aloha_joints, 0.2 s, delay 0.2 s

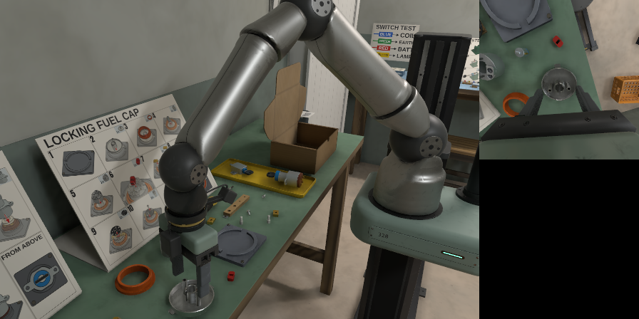R joints 55 42 29 98 -27 47 4, 488 -302 852, 0 0 -100, 30 95 0, 66. Torso joints 487. Base. Camera 915 37 1327, -80 -45 -40, -49 87 1
[0.964, 0.735, 0.512, 1.714, -0.465, 0.817, 0.065, 0.60, 0.487, 0.000, 0.000, 0.000]

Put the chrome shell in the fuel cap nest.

[0.952, 0.759, 0.493, 1.725, -0.479, 0.779, 0.076, 0.60, 0.487, 0.000, 0.000, 0.000]
